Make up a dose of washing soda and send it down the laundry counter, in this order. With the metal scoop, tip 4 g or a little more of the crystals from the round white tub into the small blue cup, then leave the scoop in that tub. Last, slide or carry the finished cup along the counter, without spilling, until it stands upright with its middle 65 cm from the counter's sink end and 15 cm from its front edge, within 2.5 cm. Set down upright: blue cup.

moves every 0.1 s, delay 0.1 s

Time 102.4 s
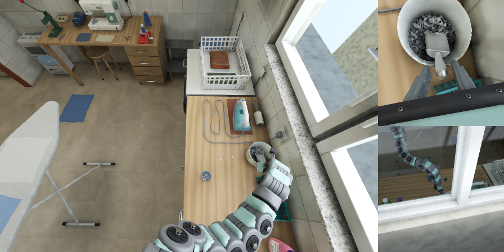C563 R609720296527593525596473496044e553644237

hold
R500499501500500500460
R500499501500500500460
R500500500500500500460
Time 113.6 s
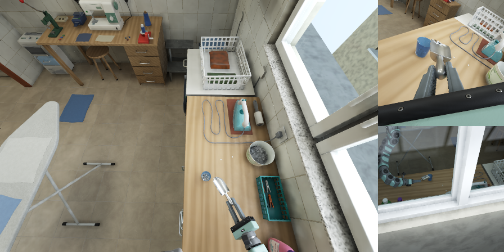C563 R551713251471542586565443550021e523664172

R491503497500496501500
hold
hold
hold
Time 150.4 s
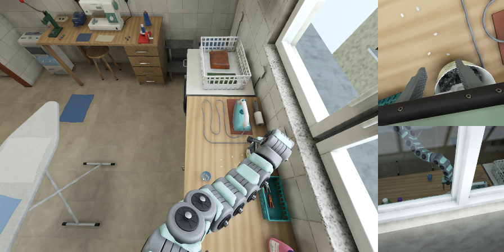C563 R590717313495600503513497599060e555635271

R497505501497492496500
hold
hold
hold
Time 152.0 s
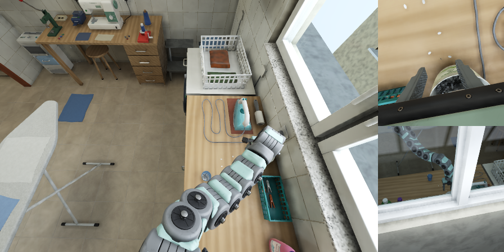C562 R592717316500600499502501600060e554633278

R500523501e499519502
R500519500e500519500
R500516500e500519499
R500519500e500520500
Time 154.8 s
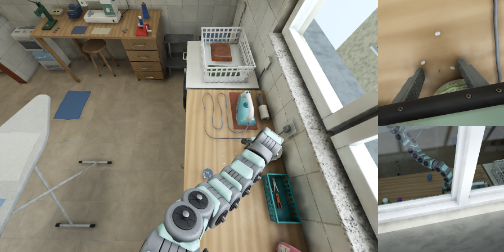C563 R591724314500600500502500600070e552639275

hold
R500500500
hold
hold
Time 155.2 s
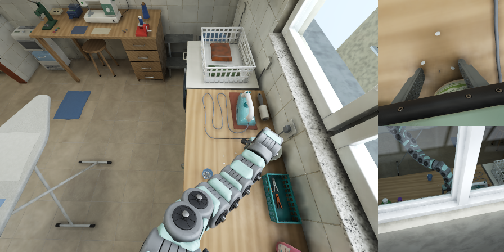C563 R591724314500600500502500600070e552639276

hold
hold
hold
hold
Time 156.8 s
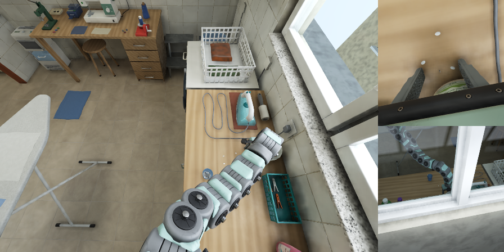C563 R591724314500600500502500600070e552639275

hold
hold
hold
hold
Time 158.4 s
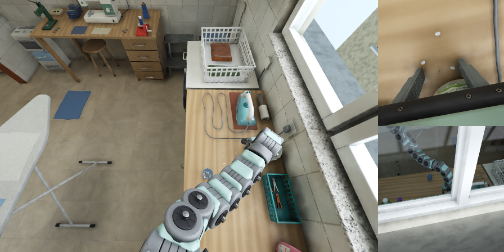C563 R591724314500600500502500600070e552639275

hold
hold
hold
hold
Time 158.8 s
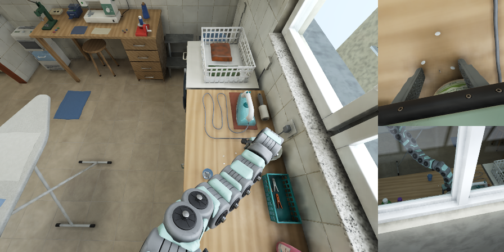C563 R591724314500600500502500600070e552639275

hold
hold
hold
hold
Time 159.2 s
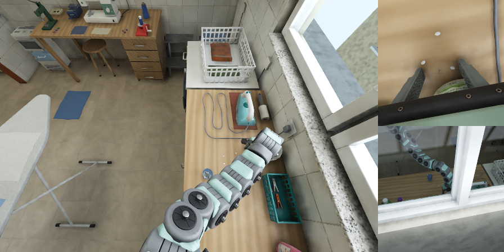C563 R591724314500600500502500600070e552639275

hold
hold
hold
R500500500500500500497
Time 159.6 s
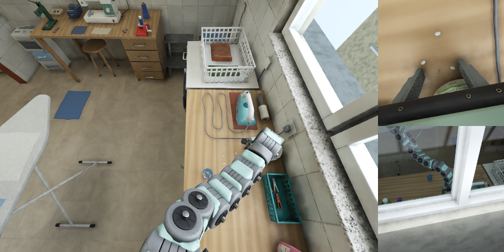C563 R591724314500600500502500600070e552639275

R500501500
hold
hold
R500500500500500500497
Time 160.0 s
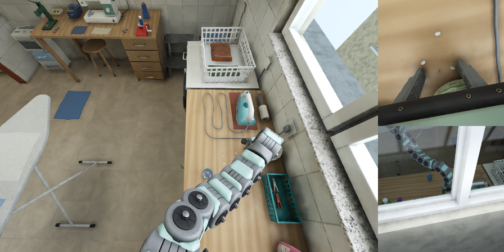C563 R591724314500600500502500600067e552639275

hold
R500500500500500500497
hold
R500500500500500500497
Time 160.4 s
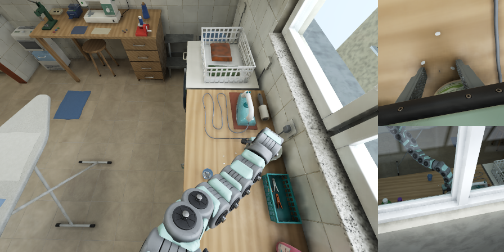C563 R591724314500600500502500600061e552639275

hold
R500500500500500500497
hold
R500500500500500500497
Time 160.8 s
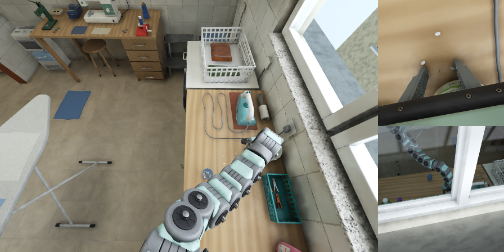C563 R591724314500600500502500600055e552639275

hold
R500500500500500500497
hold
R500500500500500500497
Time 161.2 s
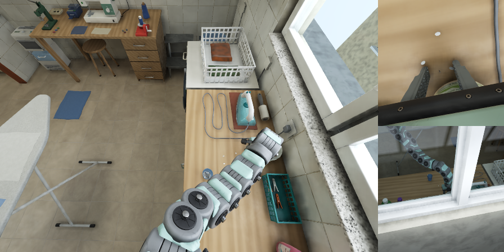C563 R591724314500600500502500600049e552639275

hold
R500500500500500500497
hold
R500500500500500500497
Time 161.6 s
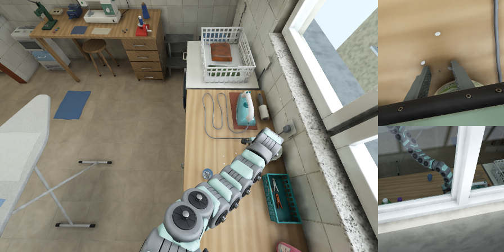C563 R591724314500600500502500600043e552639275

hold
R500500500500500500497
hold
R500500500500500500497
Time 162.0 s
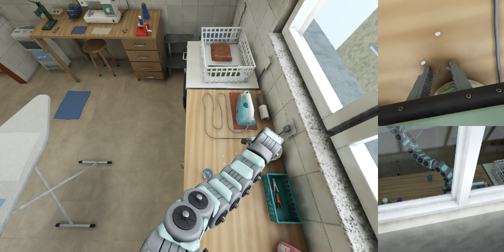C563 R591724314500600500502500600037e552639275

hold
R500500500500500500497
hold
R500500500500500500497
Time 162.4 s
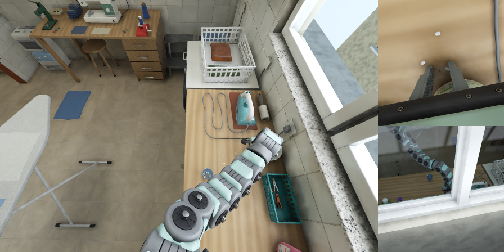C563 R591724314500600500502500600031e552639275

hold
R500500500500500500497
hold
R500500500500500500497
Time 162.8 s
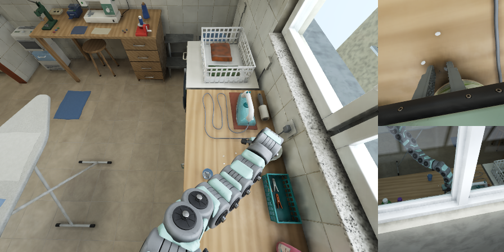C563 R591724314500600500502500600025e552639275

hold
R500500500500500500497
hold
R500500500500500500497
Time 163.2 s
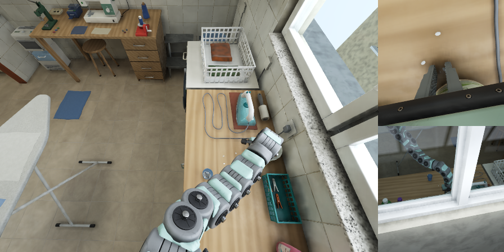C563 R591724314500600500502500600019e552639275

hold
R500500500500500500497
hold
R500500500500500500497
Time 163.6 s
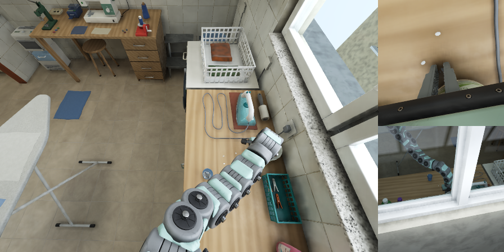C563 R591724314500600500502500600013e552639275

hold
R500500500500500500497
hold
R500500500500500500497
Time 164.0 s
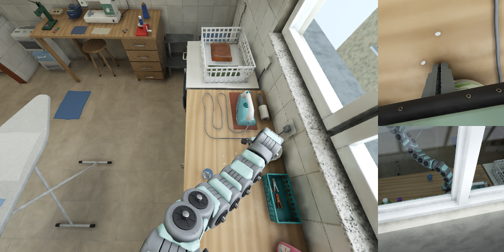C563 R591724314500600500502500600005e552639275

hold
hold
hold
R500501500
hold
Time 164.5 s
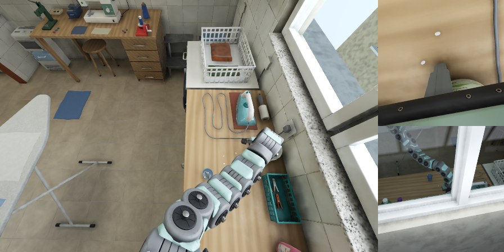C563 R591724314500600500502500600000e552639275

hold
hold
hold
hold
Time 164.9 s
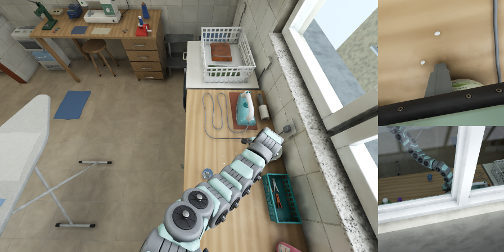C563 R591724314500600500502500600000e552639276

hold
hold
hold
hold
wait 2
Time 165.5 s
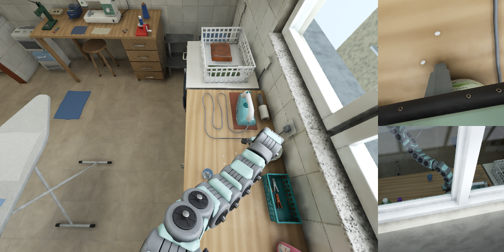C563 R591724314500600500502500600000e552639276

hold
hold
hold
hold
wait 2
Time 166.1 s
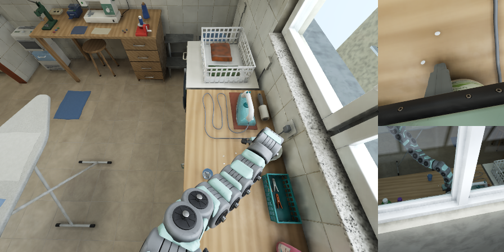C563 R591724314500600500502500600000e552639276

hold
hold
hold
hold
hold
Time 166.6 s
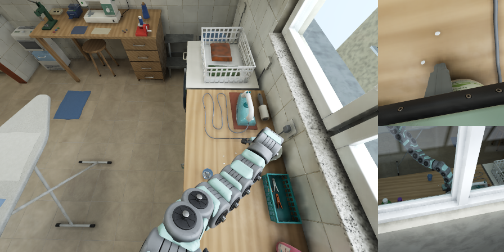C563 R591724314500600500502500600000e552639276

hold
hold
hold
hold
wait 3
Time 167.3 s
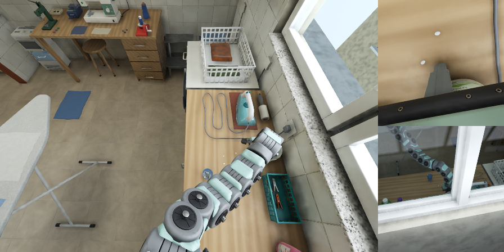C563 R591724314500600500502500600000e552639276

hold
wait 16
R499496500
R499490500
R499480501500500499500
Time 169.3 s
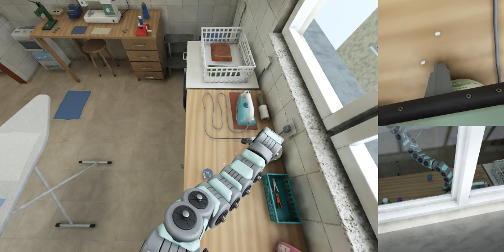C563 R590723314500600500502500600000e552639275

R499471502500500498500
R499465502500500497500
R499464502499501497500
R503465505499502495500
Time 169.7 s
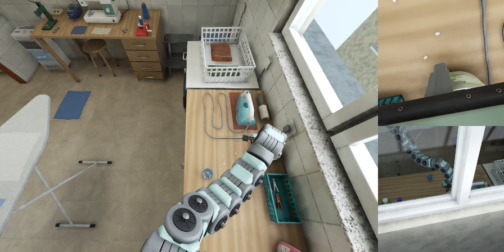C563 R590711314503600501502499600000e552637272

R509467509499502493500
R516474512499503492500e493474517
R521483515499505491500e490475523
R525492517499505491500
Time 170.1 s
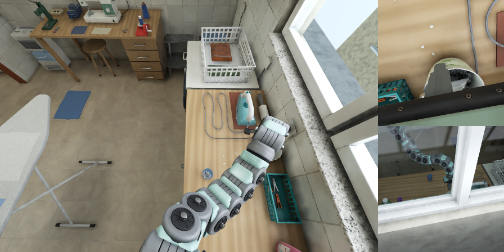C563 R593699317512599500504500600000e551630275

R525501515499504492500
R521510513500502494500
R515517507
R509519502
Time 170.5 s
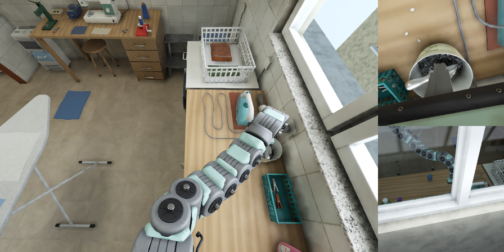C563 R604698324522597498510500599000e548623287

R506515502
R504509501
R501504501500500499500
hold
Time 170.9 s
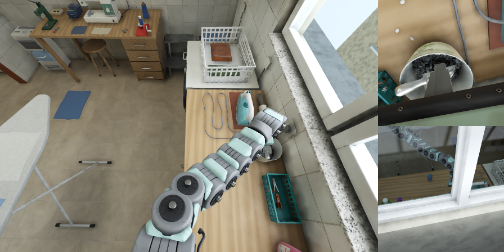C563 R607704325524597498511500599000e548622291

hold
hold
hold
hold
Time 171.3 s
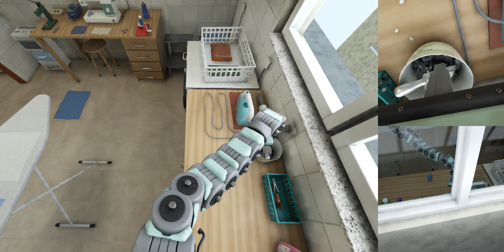C563 R607704325524597497511500599000e548623291

hold
hold
hold
hold
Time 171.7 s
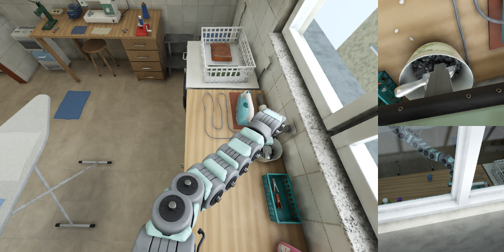C563 R607704325524597497511500599000e548623291

hold
hold
hold
hold
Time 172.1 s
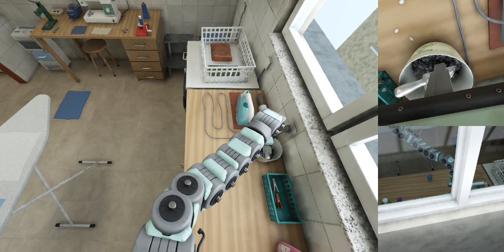C563 R607704325524597497511500599000e548623291

hold
hold
hold
hold
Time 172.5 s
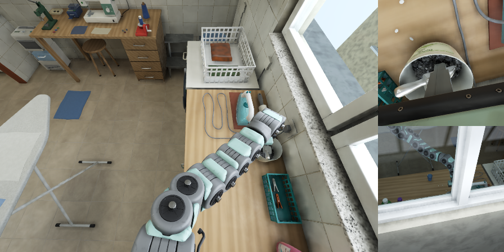C563 R607704325524597497511500599000e548623291

hold
hold
hold
hold
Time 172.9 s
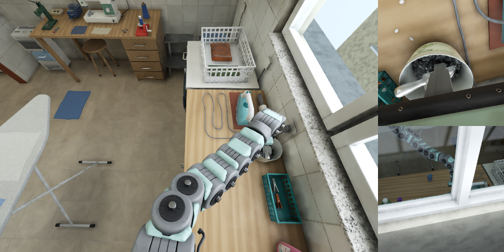C563 R607704325524597497511500599000e548623291

hold
hold
hold
hold
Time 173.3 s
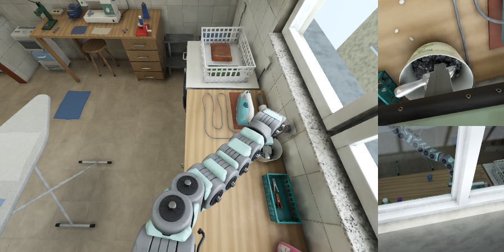C563 R607704325524597497511500599000e548623291

hold
hold
hold
hold
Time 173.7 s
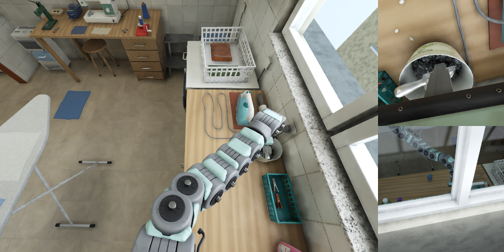C563 R607704325524597497511500599000e548623291

hold
hold
hold
hold
hold
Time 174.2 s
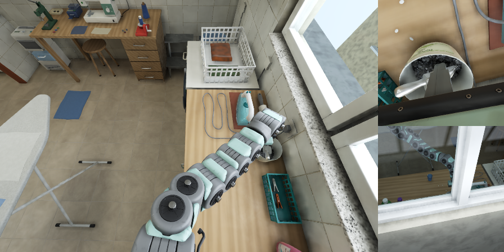C563 R607704325524597497511500599000e548623291

hold
hold
hold
hold
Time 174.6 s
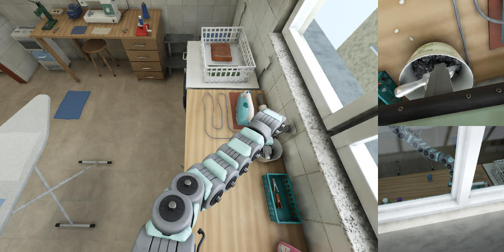C563 R607704325524597497511500599000e548623291

hold
hold
hold
hold
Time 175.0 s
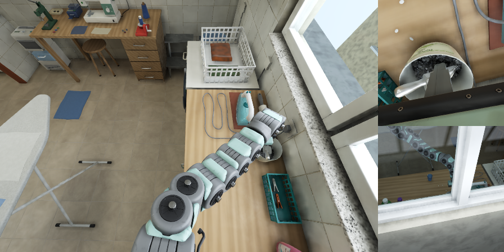C563 R607704325524597497511500599000e548623291

hold
hold
hold
hold
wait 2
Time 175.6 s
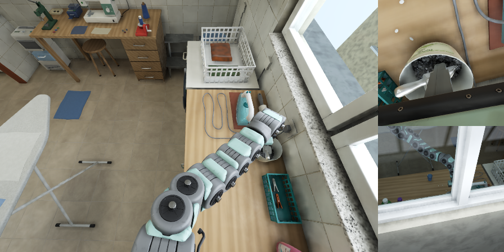C563 R607704325524597497511500599000e548623291

hold
hold
hold
hold
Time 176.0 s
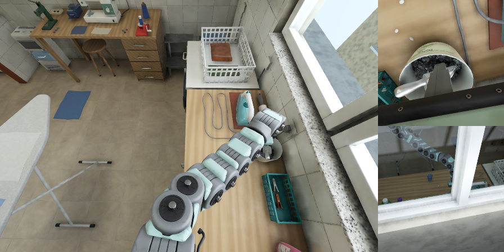C563 R607704325524597497511500599000e548623291

hold
hold
R500500500500500500515
hold
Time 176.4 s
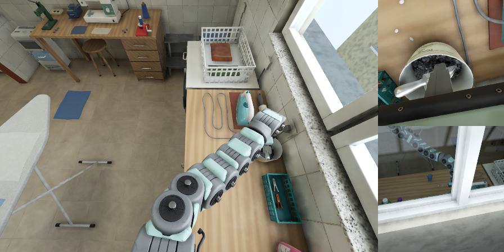C563 R607704325524597497511500599000e548623291

hold
hold
hold
hold
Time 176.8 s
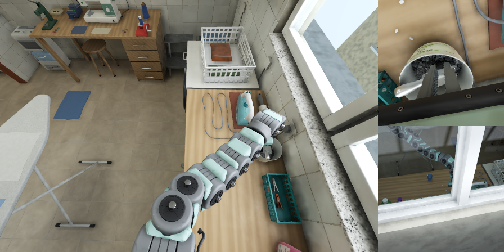C563 R607704325524597497511500599015e548623291

hold
R500499500
R500498500
R498491500
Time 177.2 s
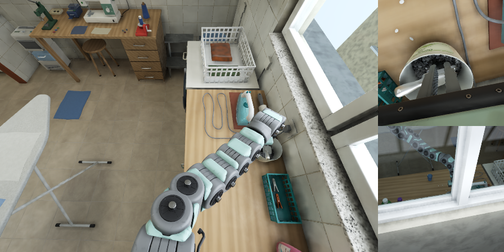C563 R607704325524597497511500599015e548623291

R496482500
R495478500
R497479500
R498486501
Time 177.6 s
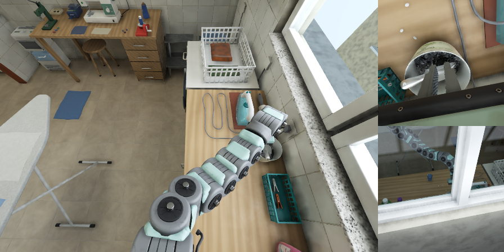C563 R605697324524597497511500599015e547622288

hold
R499499500
hold
hold
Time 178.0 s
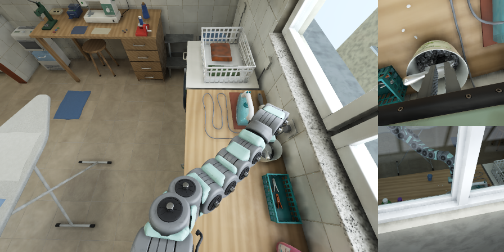C563 R604695325524597497511500599015e547621288

hold
hold
R493499496500501502540
R484499492500503505540
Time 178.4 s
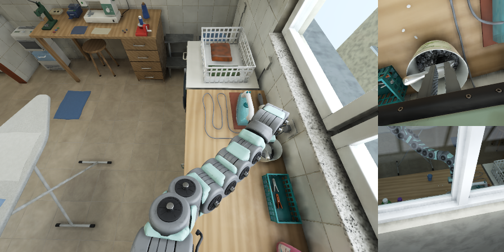C563 R604695325524597497511500599015e547621288

R475499486501504507540e500500482
R467497483502506509540e503501471
R458497478502507512540
R454500475502507513540
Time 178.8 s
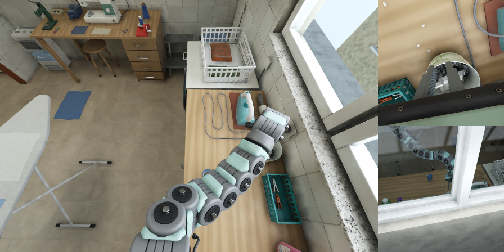C563 R594694320515599498517499599022e548622279

R449501474503508515540
R446502472503509516540
R444503472504509517540
R442504472504508517540
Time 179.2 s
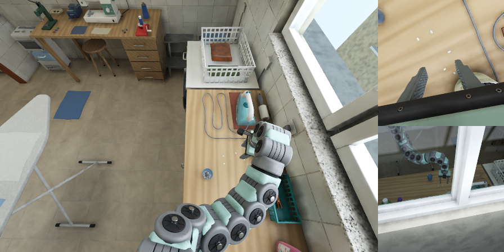C563 R570694308495600502529499596063e554625258

R444503473505508517534
R447504474505508516500
R453505478505508514500e497515457
R458508481505507513500e494515461
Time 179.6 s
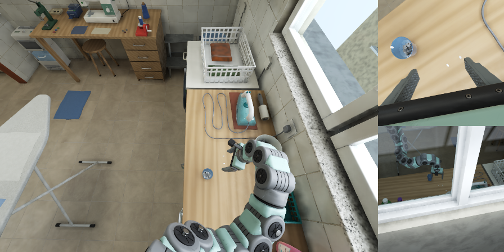C563 R548696296476596511540500592099e556631238

R462510482505506512500
R465511483505505510500
R467511485504505509500
R471510486504505508500
